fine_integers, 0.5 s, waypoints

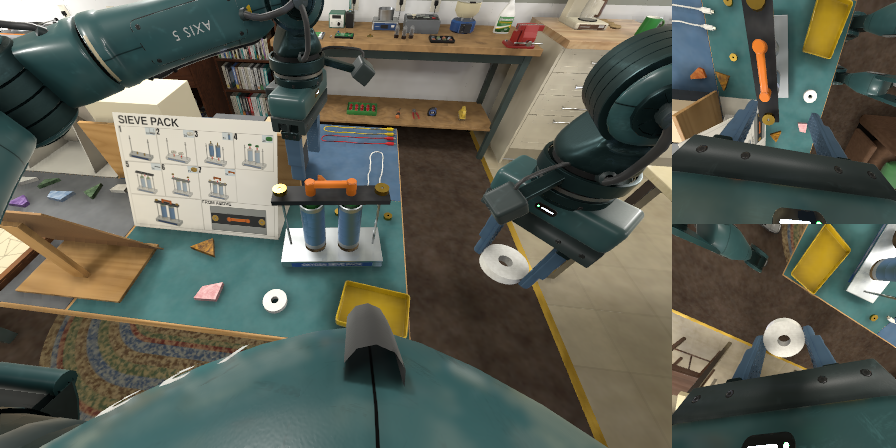R 315 -189 1095, 0 -1 -100, 75 66 -1, 53. L 474 94 1119, -1 0 -100, -99 14 1, 71. Base. Head 6 49. Camera 107 8 1378, 66 7 -75, 10 -99 0
31457,-18890,109479,12856,28612,-159,5269,47380,9433,111898,20522,-23666,-98,7139,0,0,0,1011,8516

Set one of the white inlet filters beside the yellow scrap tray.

32833,-8378,100041,14323,27870,19,4237,51227,6438,108407,23368,-20957,37,4039,-9,-12,1,1006,8514
